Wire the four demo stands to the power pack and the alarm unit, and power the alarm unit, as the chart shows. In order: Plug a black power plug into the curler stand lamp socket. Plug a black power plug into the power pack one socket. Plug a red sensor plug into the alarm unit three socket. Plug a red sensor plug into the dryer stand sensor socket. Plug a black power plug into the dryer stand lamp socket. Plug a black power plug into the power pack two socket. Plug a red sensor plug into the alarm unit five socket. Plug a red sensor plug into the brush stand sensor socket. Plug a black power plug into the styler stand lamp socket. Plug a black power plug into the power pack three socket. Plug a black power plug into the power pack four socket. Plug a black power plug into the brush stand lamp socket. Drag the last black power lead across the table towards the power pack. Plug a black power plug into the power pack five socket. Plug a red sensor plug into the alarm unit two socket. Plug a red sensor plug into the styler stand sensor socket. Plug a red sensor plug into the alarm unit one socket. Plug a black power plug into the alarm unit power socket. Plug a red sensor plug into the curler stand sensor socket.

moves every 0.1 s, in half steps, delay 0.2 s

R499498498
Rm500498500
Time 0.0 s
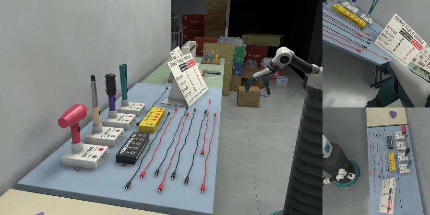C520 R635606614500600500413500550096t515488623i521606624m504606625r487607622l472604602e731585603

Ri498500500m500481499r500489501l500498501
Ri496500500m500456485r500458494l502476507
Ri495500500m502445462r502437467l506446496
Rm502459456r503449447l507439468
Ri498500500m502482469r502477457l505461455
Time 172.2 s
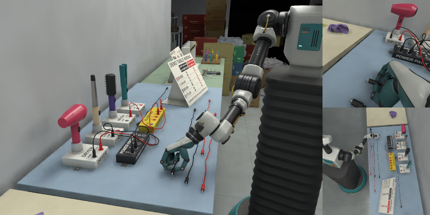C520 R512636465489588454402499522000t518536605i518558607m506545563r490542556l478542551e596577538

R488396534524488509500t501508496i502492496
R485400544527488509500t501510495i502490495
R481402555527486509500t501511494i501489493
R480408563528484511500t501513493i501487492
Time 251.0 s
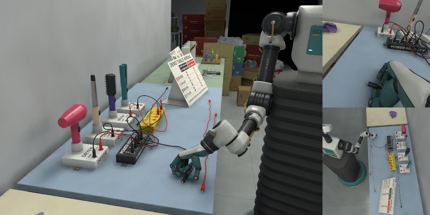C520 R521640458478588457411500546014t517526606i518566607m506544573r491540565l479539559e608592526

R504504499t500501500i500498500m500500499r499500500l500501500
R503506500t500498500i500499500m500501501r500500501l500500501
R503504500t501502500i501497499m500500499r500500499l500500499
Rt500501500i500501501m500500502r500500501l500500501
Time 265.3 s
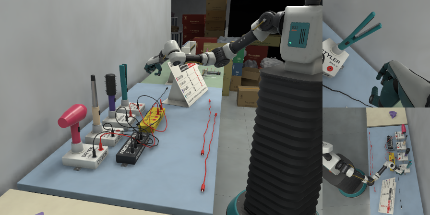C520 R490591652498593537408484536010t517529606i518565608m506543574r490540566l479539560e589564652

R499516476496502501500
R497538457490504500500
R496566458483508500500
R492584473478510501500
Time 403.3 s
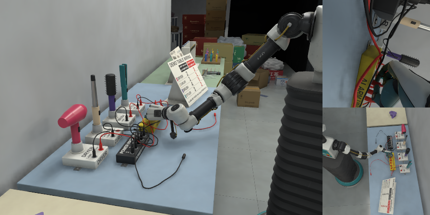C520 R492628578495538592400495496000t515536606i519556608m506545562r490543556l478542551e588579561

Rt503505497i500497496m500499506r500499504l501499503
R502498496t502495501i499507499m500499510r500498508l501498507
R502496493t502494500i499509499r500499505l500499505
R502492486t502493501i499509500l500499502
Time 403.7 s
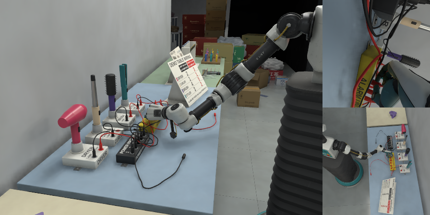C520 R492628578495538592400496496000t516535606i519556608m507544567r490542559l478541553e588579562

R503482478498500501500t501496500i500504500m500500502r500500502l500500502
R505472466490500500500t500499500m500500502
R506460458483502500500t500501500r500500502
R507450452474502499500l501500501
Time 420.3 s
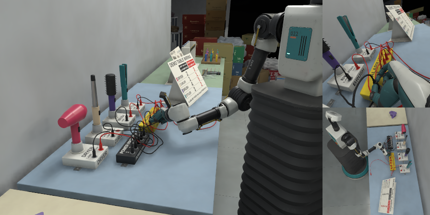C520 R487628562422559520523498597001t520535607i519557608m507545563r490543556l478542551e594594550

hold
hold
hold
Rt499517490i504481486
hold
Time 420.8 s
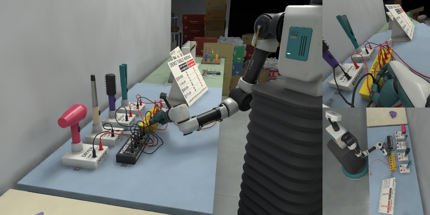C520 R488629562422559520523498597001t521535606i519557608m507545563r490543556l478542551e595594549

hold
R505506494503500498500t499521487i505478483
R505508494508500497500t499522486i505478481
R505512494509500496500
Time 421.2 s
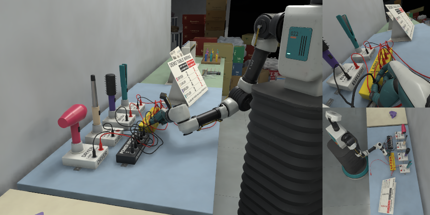C520 R488629562422559520523498597001t520535606i519557608m507545563r490543556l478542551e595594549

R506514495509500496500i505477481
R506516495508500497500
R506520495
R508522497
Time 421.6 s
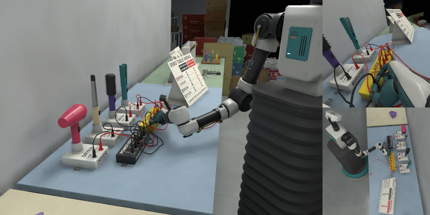C520 R488629562423559524523491597000t521535607i519557608m507545563r490543556l478542551e594594548

R506524498t500523484i504478484
hold
hold
R502504496
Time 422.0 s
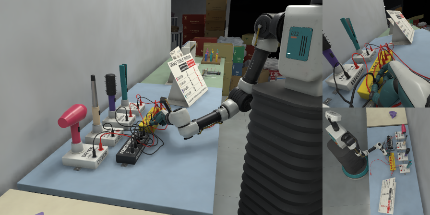C520 R488630562423558524523490597000t521535606i519557608m507545563r490543556l478542551e594594547

R500498497t500523484
R502496496t499517489i503484489m500500503r500499502l500499501
Rt497505496i500497496m500499506r500499503l501498505
R505498496t497495501i499506499m499499511r500498508l500499506
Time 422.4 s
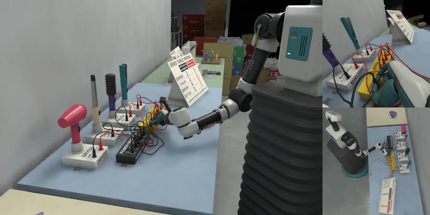C520 R488630562423559524522490597000t521535607i519557608m507545563r490543556l478542551e594594547

R508496497t497493500i499508500m500498506r500499505l501498507
R514488495t497492500i499507500m500499504
R517478492t498495500i499503500m500500502r500500502
R524464492501498494500t500499500m500501502
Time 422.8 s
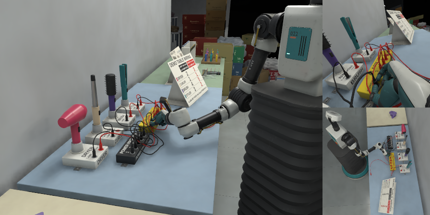C520 R489630561423560524523490597008t518531607i518563608m506543572r490541563l478539558e595595548

R528450491502496486500t501501500i500499500r500500502
R531438491507488480500r500500502
R531434491512480476500
R528434494515476474500
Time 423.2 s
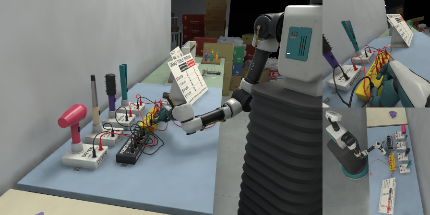C520 R494622560427564523519488597011t517529606i518565607m507543574r490541565l479539559e600595550

R525436496515476474500t500497500i500503500
R525438496516474475500
R525440496516474475500
R526442498517474477500
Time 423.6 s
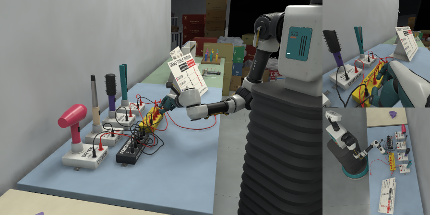C520 R500611559435574518502477597011t518528606i518565608m507543574r490541566l479539559e603594555

R527444499517474477500
R533446500521474481500
R536450501524472485500
R540456503522474483500
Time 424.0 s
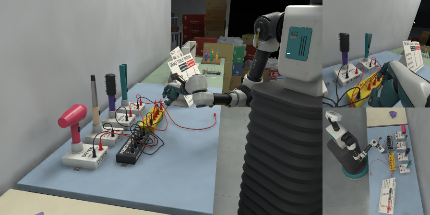C520 R506598559447583516476466591015t518526606i518568608m507543574r490541566l479539559e607592564

R541464504519474478500
R544476505519476475500
R544486505517476477500
R528494501511486484500
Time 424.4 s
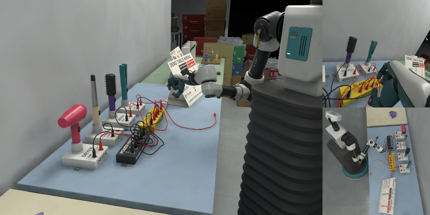C520 R515590560455587519454458578015t518526606i518568608m507543574r490541566l479539559e611588573

hold
hold
hold
hold
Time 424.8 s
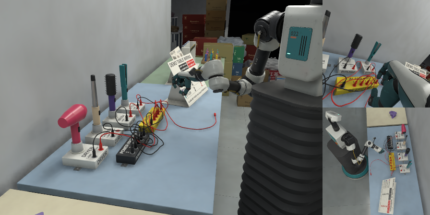C520 R520589561461590522443458571015t518526606i518568608m507543574r490541566l479539559e613586577

hold
R499498496
hold
hold
hold
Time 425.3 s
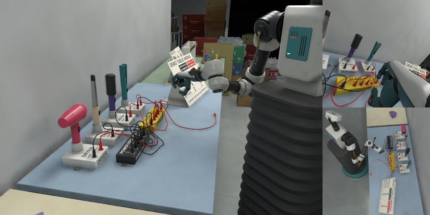C520 R520589561461590522444458571015t518526606i518568608m507543574r490541566l479539559e613586577

B498499498
B492496494
B483491487
B474486480
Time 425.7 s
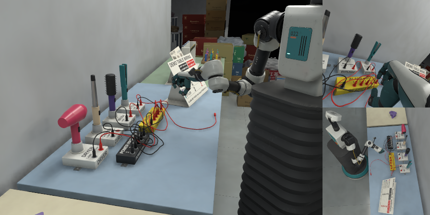C520 R521590562462590522444458572015t518526606i518568608m507543574r490541566l479539559e615586578

B467483475
B462481472
B459480470
B459480469
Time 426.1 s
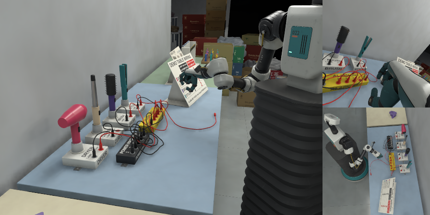C520 R533590580463590524449458575015t518526606i518568608m507543574r490541566l479539559e625585588

B463481471
R497498492 B467483474
B473487479
B482491486
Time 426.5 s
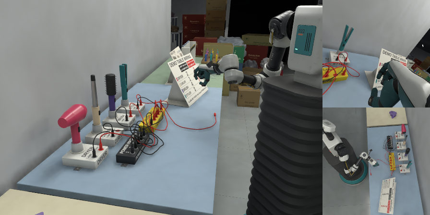C520 R552589604465590527455458579015t518526606i518568608m507543574r490541566l479539559e644586602

B491495493
hold
hold
hold
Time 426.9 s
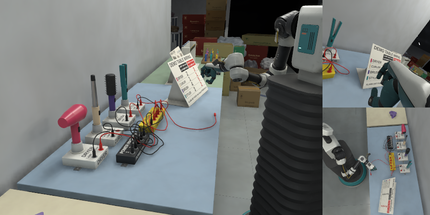C520 R561589613466590529458458581015t518526606i518568608m507543574r490541566l479539559e654587609

hold
hold
hold
hold
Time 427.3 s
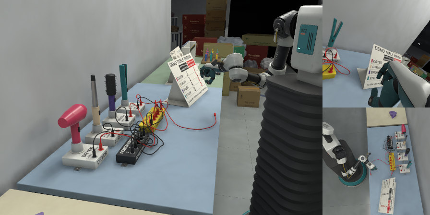C520 R560590612466590529458458581015t518526606i518568608m507543574r490541566l479539559e654586610

hold
R522508496502494493500
R543520497508488487500
R549532498510482480500
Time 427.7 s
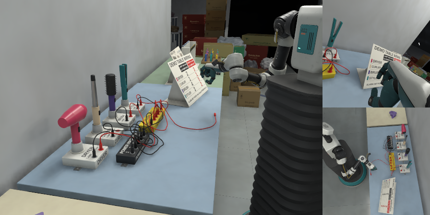C520 R561590612467590529456459580015t518526606i518568608m507543574r490541566l479539559e656585611

R538540497512478476500
R525544496512478476500
R518546497512478473500
R515544496512476473500
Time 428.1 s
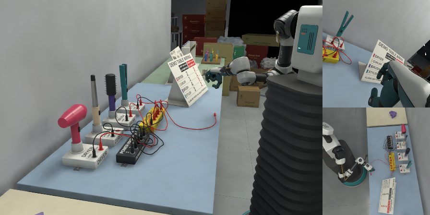C520 R570599612477592532439461569015t518526606i518568608m507543574r490541566l479539559e667581613

R514544495511476474500
R512544496512478476500
R509546496513478475500
R509544496512478476500
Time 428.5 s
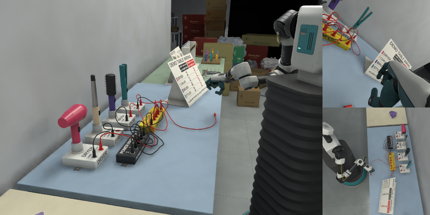C520 R574608612489592537422468554015t518526606i518568608m507543574r490541566l479539559e672579613

R506544495511478474500
R505548496512476473500
R504548495511476474500
R504552495511478474500
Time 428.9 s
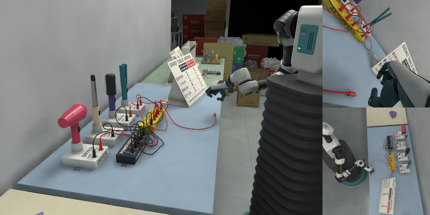C520 R576617612498590544411478540015t518526606i518568608m507543574r490541566l479539559e673580611

R502552496512478476500
R502556496512478476500
R499556496510480480500
R499546496506488488500
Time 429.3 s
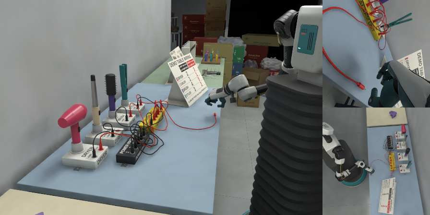C520 R577630612507585552403495522015t518526606i518568608m507543574r490541566l479539559e673583605

R498532497504494495500
R499516498
hold
hold
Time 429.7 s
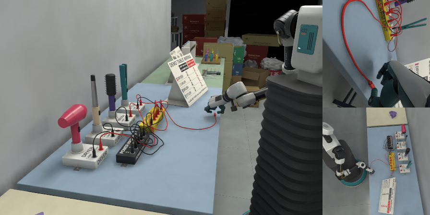C520 R577637612509582556401500516015t518526606i518568608m507543574r490541566l479539559e673585602

hold
R499506496497494500500
R501514494497490500500
R502516496499492498500
R500510497
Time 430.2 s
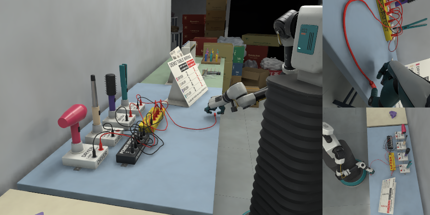C520 R577638612508583555401500514015t518526606i518568608m507543574r490541566l479539559e673585602

hold
R498502497
Rt500505500i500495500
hold
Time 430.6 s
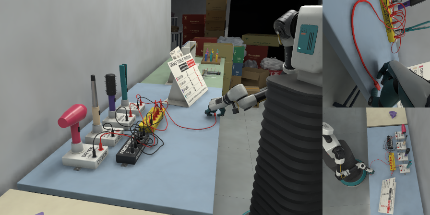C520 R577641612506583555401501511015t518526606i518567607m507543574r490541566l479539559e674584602

R499500498500500500500
Ri500496500
R502500499t500501500i500496500
Rt500502500i500496500
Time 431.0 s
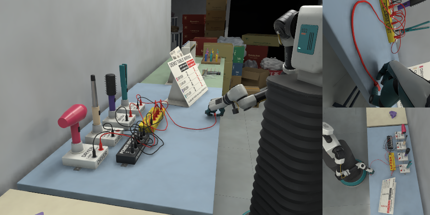C520 R577641612506583555401500511008t517531606i518563607m507543574r490541566l479539559e674584602

Rt500503501i500496501
Rt500503500i500496501
Rt500503500i500496501
Rt500499500i500499500
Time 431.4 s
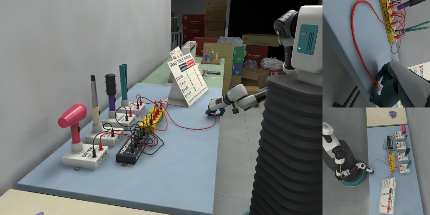C520 R577641612506583555401500510004t517533606i518559607m507543574r490541566l479539559e674584602

Rt501501498i501497498m500500499r500500499
Rt501505497i501495497m500500497r500500497l500501498
Rt501507497i501494497l501500497
Rt501506498m500500497r500500497l501501497
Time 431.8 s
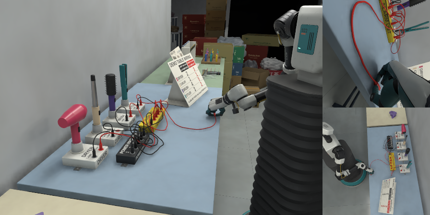C520 R577641612506583555401500511002t517533606i519557607m507544574r490541565l479539559e674584602

Rt501507497i501494497m500500497r500500497l501501497
Ri501493497m500500497
Rm500500497r500500497l500500498
Rm500500497l500500498
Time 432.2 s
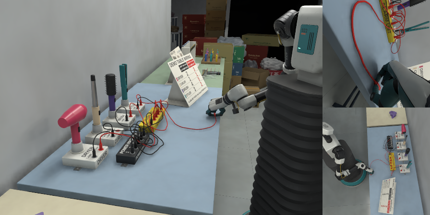C520 R577641612506583555401500510002t518534606i519557607m507544569r490541561l479540555e674584602

R499494498t501510495i502490495m500500497r500501497l500500498
R500480497t502514493i503487493m500500497l500501498
R498462497498502501500t501512494i502489494m500500497r500501498
R495446496495504504500t501509496i502492496m500501498r500501498l500501499
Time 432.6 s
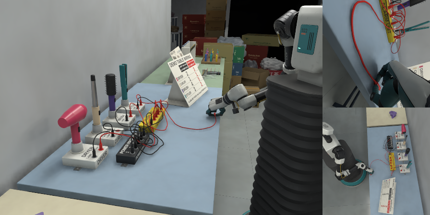C520 R577640612506583555401500511001t518534606i518557608m507544565r490541558l479540552e674584603

R486430495490506507500t500507497i501493497m500501498l500501499
R476410491484510512500r500501499
R460400487479514516500
R450400483478516517500
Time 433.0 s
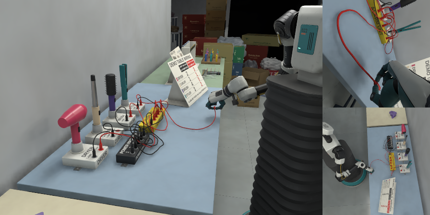C520 R575626611504587548401496515002t517534607i518557608m507545563r490542556l478542551e672581611

R439406479476518518500
R431414475475518519500
R421424472475518519500
R417434470475520519500
